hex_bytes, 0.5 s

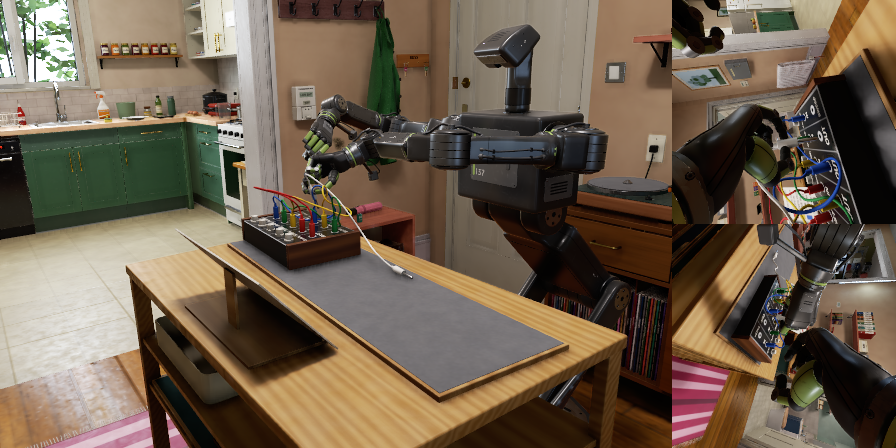R -97 254 1607, -67 71 -23, 31 -2 -95, 13, tips 17 27 106, 17 67 108, 6 44 74, -10 40 66, -21 39 59. L -81 310 1424, -49 58 -65, 83 7 -56, 2, tips 18 -34 107, 23 -56 108, 6 -45 63, -10 -42 56, -22 -42 51. Base. Camera 450, -1 27 96, 100 3 0

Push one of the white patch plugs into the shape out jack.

8027FB7FE800800800DC88008008008008008008008008008008008008008008007D279B8E784D708938FFF80584B82A7F17C6821800800800800800800800800800800800800
